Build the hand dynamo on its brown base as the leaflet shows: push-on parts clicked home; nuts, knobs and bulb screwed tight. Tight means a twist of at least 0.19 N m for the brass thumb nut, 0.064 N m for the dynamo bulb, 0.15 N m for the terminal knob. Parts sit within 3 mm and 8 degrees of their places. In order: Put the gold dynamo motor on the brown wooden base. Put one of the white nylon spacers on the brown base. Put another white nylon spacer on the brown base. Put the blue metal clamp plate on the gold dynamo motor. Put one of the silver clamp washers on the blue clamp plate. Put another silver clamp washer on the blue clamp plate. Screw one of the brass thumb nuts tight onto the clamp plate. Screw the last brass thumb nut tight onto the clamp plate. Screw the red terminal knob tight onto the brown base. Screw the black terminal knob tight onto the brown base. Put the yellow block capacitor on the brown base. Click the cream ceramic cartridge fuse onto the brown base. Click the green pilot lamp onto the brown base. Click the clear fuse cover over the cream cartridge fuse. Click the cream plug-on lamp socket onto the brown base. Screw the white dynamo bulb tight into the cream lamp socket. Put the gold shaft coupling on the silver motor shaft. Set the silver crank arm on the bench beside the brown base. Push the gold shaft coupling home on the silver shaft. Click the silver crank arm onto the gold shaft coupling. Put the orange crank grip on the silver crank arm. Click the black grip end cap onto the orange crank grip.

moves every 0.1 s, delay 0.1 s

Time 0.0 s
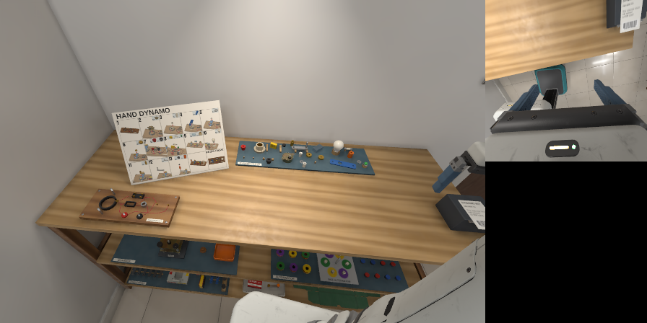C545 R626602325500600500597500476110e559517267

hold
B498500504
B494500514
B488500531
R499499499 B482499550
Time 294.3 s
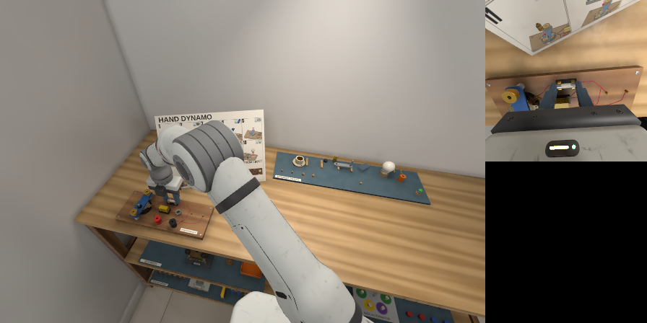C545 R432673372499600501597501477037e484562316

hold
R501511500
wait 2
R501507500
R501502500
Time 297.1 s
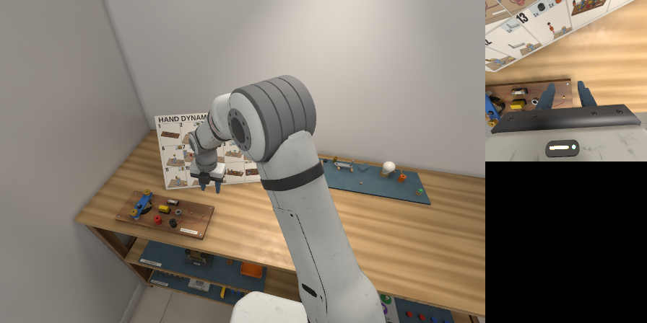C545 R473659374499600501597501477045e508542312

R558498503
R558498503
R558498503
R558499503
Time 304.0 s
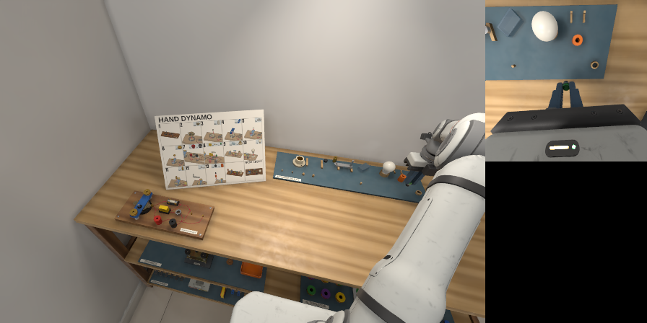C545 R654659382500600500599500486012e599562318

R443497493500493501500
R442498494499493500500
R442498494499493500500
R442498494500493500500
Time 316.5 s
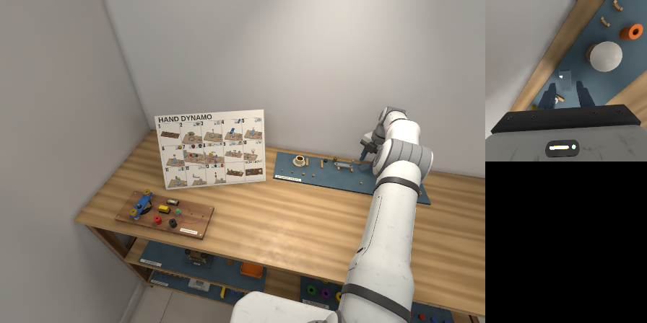C545 R634669417500600500548500412040e590590339

hold
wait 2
R500504500500501500500
R500509501
R499514501500501500500
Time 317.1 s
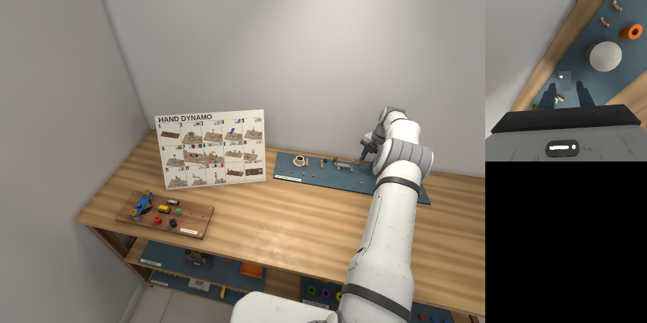C545 R635670418500600500548500412040e591590339

R499515501
R500514500
R500511500
hold
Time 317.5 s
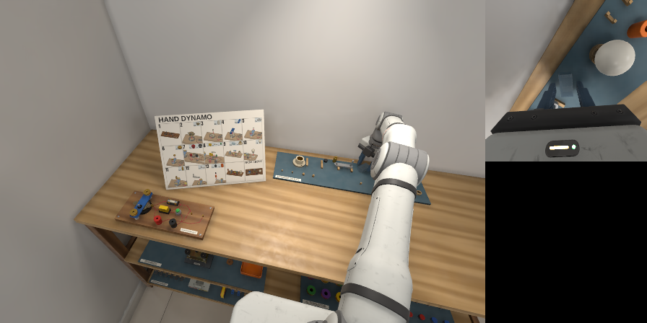C545 R634676418500600500547500412040e591593340

R500501500
hold
hold
hold
R500499499500501500492
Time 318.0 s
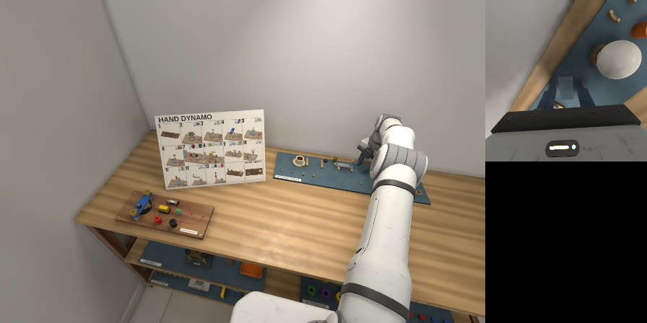C545 R634677418500600500547500412040e591594340

hold
R500500500
R500500500500500500492
hold
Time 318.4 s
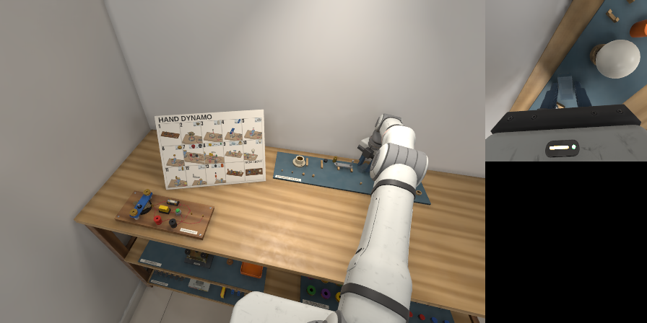C545 R635677418500600500546500411032e591594340

R500499500500500500492
hold
hold
R500496500
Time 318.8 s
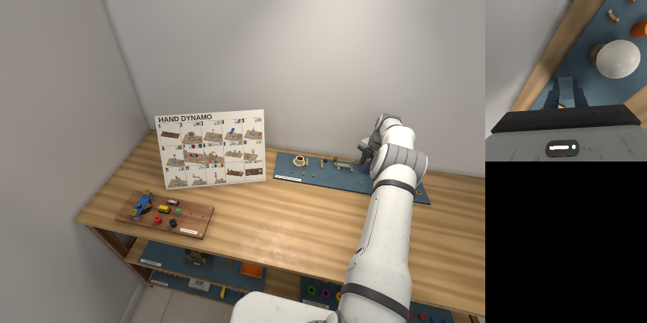C545 R635677418500600500546500411025e591594340

R500487500
R499476500
R499466499
R489464497500501500500
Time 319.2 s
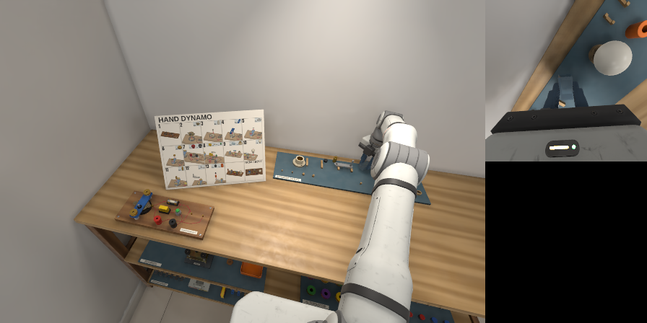C545 R634672418500600500546500411025e591592339

R474467493500502500500
R457475489500504500500
R448483487500505500500
R445491486499506500500
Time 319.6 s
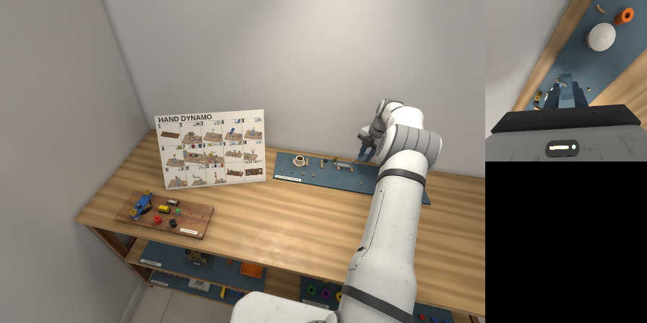C545 R625660416500600500544500410025e585575336

R444495487499506500500
R444497487500505501500
R444497486500505501500
R444498486500506501500
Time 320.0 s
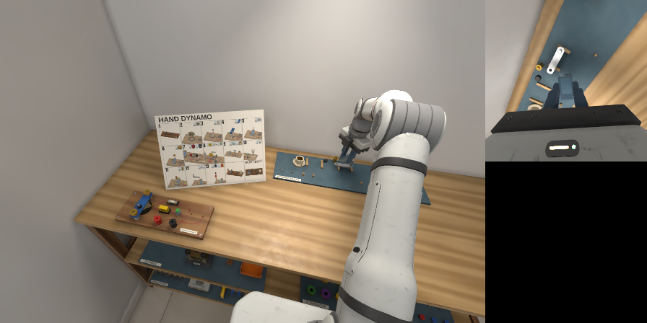C545 R603657410500600500536500407025e573559332

R444498487500506500500
R444499487500506500500
R444499486499505500500
R444500487499505501500
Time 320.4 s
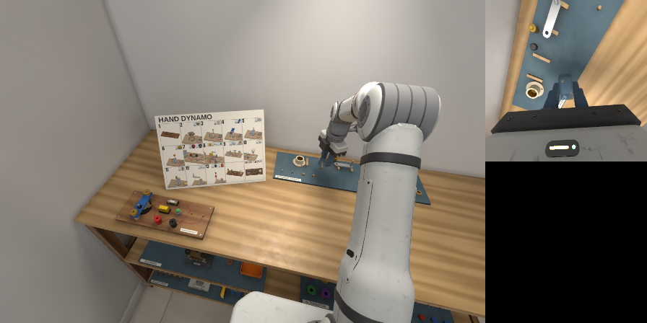C545 R580657405500600501528500404025e561550328

R444500487500506501500
R444500487500506501500
R444500487500506500500
R444501487500505500500
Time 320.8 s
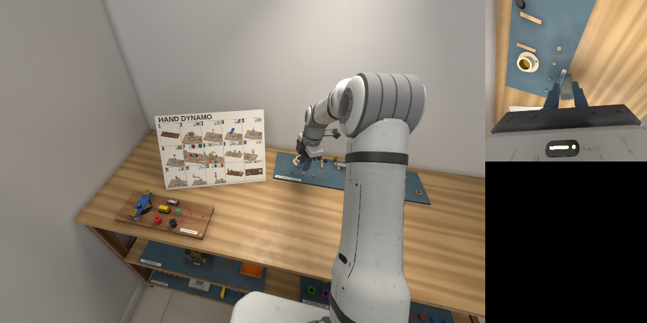C545 R557657400500600500521500402025e550544325

R444501487500505500500
R444501487500506501500
R444500487500506501500
R444501487500506500500
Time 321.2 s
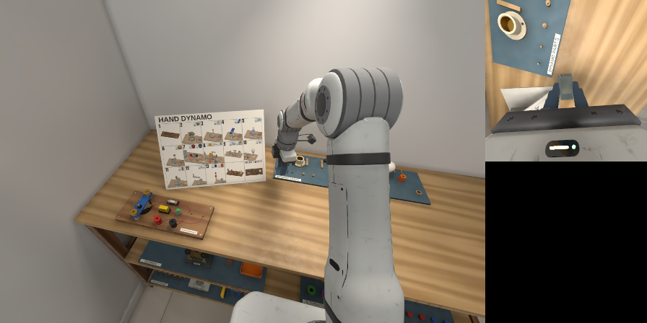C545 R534657394500600500513500401025e539542322

R444501487500505500500
R443502487500505500500
R444502487500506501500
R444502487500506501500
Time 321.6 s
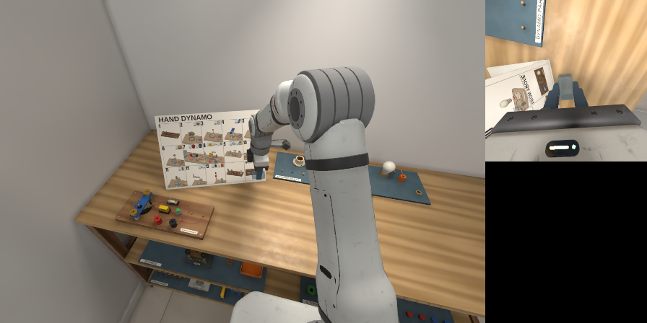C545 R511658389500600500505500400025e528541319

R444501487500506501500
R444502487500505500500
R444502487500505500500
R444503487500505501500
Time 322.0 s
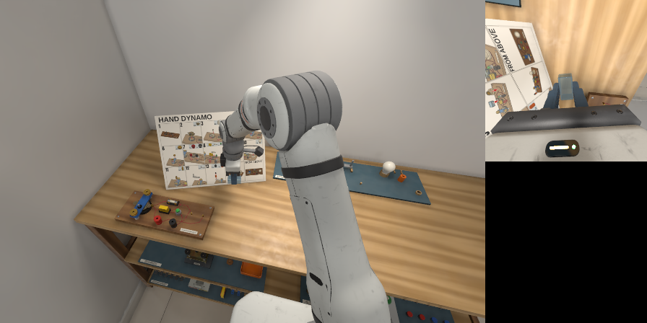C545 R489659384500600500497500400025e517542317

R444503487500506501500
R445503487500506500500
R444503487500506500500
R444505487500505501500
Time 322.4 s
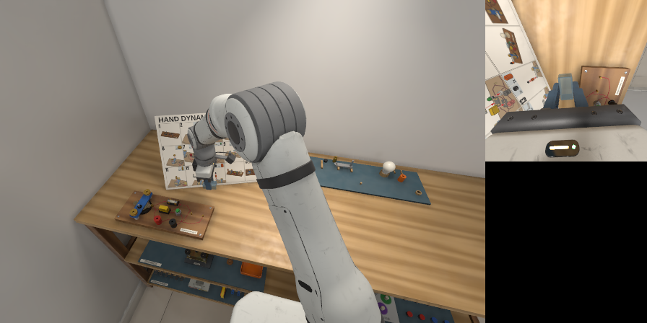C545 R466660379500600500489500401025e505546316

R444507487500505501500
R447510488500505500500
R451514489500505500500
R463517491500504501500
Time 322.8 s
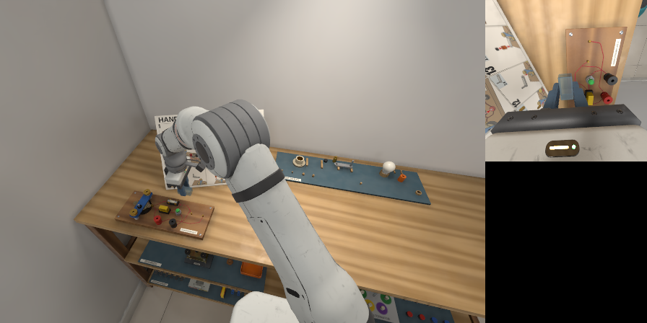C545 R443663374500600500482500402025e493553314

R477518495
R490514498500501501500
R497507500
hold
